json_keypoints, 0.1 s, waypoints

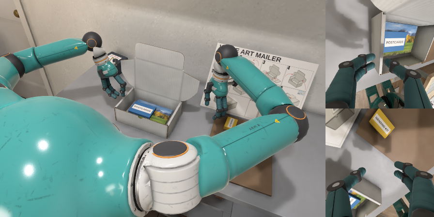R 539 -247 923, 0 0 -100, -74 -67 0, 65, tips 0 -41 145, 12 41 147, -12 41 146. L 479 145 906, -2 -42 -91, -2 -91 42, 20, tips 0 19 146, 12 -18 146, -12 -18 146. Base. Camera -157 -288 1503, 70 25 -67, 38 -92 5
{"right": {"points": [539.2, -246.8, 1043.4, 570.2, -218.4, 923.2, 507.5, -275.6, 923.5], "thumb": [0.0, -41.0, 145.4], "index": [11.5, 40.8, 146.8], "middle": [-11.5, 41.0, 146.5]}, "left": {"points": [481.2, 195.1, 1014.8, 479.1, 126.8, 914.1, 479.8, 163.2, 897.4], "thumb": [0.0, 19.0, 145.6], "index": [11.5, -18.1, 146.2], "middle": [-11.5, -18.1, 146.5]}, "base": [0.0, 0.0, 0.000]}

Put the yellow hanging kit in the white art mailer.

{"right": {"points": [566.0, -283.5, 1039.4, 586.9, -247.3, 918.9, 543.6, -322.3, 920.0], "thumb": [0.0, -40.8, 145.4], "index": [11.5, 42.0, 146.7], "middle": [-11.5, 41.9, 146.1]}, "left": {"points": [479.9, 194.6, 1014.7, 479.1, 126.6, 913.8, 479.3, 163.1, 897.2], "thumb": [0.0, 19.0, 145.2], "index": [11.5, -18.4, 146.3], "middle": [-11.5, -18.4, 146.6]}, "base": [0.8, -0.6, 0.000]}
